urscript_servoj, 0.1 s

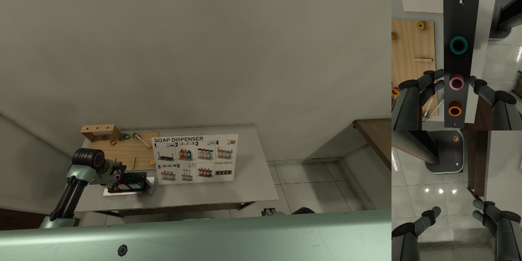R joints -58 31 134 17 -72 22, 129 -303 958, 0 0 -100, 100 0 0, 59, tips 0 -39 145, 12 38 146, -12 38 146. L joints -12 28 108 27 -93 9, 359 354 962, 2 0 -100, -100 0 -2, 42, tips 0 30 145, 12 -29 146, -12 -29 147. Torso joints 935. Base. Camera 122 -3 1685, 56 -3 -83, -5 -100 0
servoj([-1.0126, 0.5473, 2.3339, 0.2893, -1.2643, 0.3875]) # right
rq_move(135) # right
set_thumb([0.000, -0.039, 0.145]) # right
set_index([0.012, 0.038, 0.146]) # right
set_middle([-0.012, 0.038, 0.146]) # right
servoj([-0.2157, 0.4854, 1.8936, 0.4704, -1.6191, 0.1489]) # left
rq_move(170) # left
set_thumb([0.000, 0.030, 0.145]) # left
set_index([0.012, -0.029, 0.146]) # left
set_middle([-0.012, -0.029, 0.147]) # left
set_torso([0.935])
set_base([0.000, 0.000, 0.0000])

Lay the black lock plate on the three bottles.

rq_move(133) # right
set_index([0.012, 0.039, 0.147]) # right
set_middle([-0.012, 0.039, 0.147]) # right
servoj([-0.2151, 0.4764, 1.8782, 0.4611, -1.6071, 0.1396]) # left
rq_move(200) # left
set_thumb([0.000, 0.010, 0.139]) # left
set_index([0.012, -0.014, 0.143]) # left
set_middle([-0.012, -0.013, 0.143]) # left
